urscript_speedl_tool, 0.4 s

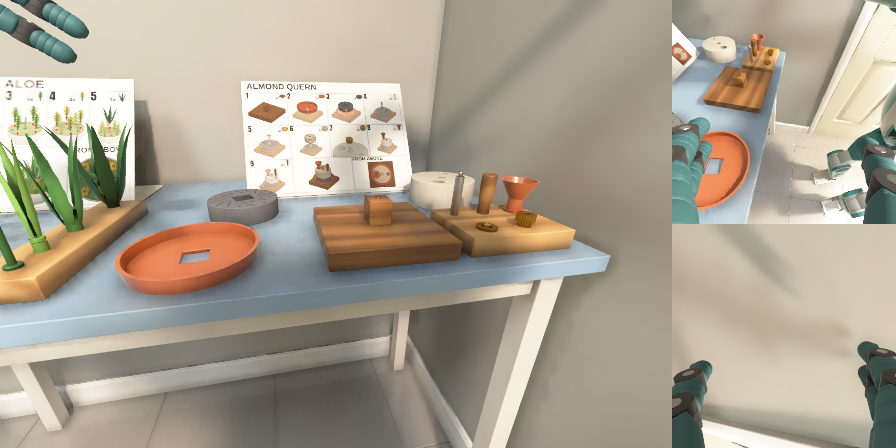R 374 -293 234, 80 46 38, 54 -83 -14, 126, tips 0 -75 146, 12 74 147, -12 76 146. L -203 -59 202, 78 58 22, 29 -4 -96, 126, tips 0 75 145, 12 -74 147, -12 -74 147. Base. Head -31 22. Camera 1003, 0 37 93, 100 0 0

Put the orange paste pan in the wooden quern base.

speedl(in_tool([0.098, 0.042, -0.183, -1.32, -0.09, -0.35]), a=5) # right
rq_move(0) # right
set_thumb([0.000, 0.000, 0.000]) # right
set_index([0.000, 0.000, 0.000]) # right
set_middle([0.000, 0.000, 0.000]) # right
speedl(in_tool([0.000, 0.000, 0.000, 0.00, 0.00, 0.00]), a=5) # left
rq_move(0) # left
set_thumb([0.000, 0.000, 0.000]) # left
set_index([0.000, 0.000, 0.000]) # left
set_middle([0.000, 0.000, 0.000]) # left
set_base([0.000, 0.000, 0.000])
set_head([0.00, 0.00])
